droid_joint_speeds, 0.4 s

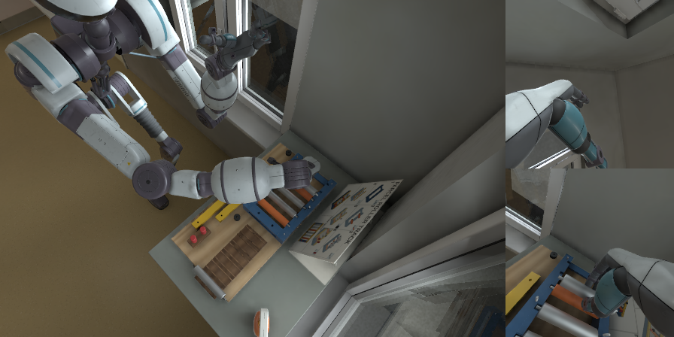R joints 97 2 -57 53 78 -74 -44, 867 180 918, -1 -1 -100, 11 99 -1, 22, tips 21 35 153, 29 78 154, 6 78 154. L joints 54 5 -5 139 11 -24 114, 585 126 1449, 18 -66 73, -78 -55 -30, 119, tips 21 14 152, 30 -130 154, 6 -130 154. Torso joints 434. Base. Camera 1028 -362 1937, -29 39 -87, 78 62 2

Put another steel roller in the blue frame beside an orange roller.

[0.10, -0.17, -0.24, -0.30, 0.18, 0.22, -0.07, 0.94, 0.000, 0.000, 0.000, 0.000, 0.000, 0.000, 0.000, 0.000, 0.000, 0.01, 0.00, -0.01, 0.00, -0.01, 0.00, 0.00, 0.00, 0.000, 0.000, 0.000, 0.000, 0.000, 0.000, 0.000, 0.000, 0.000, -0.001, 0.000, 0.000, 0.000]
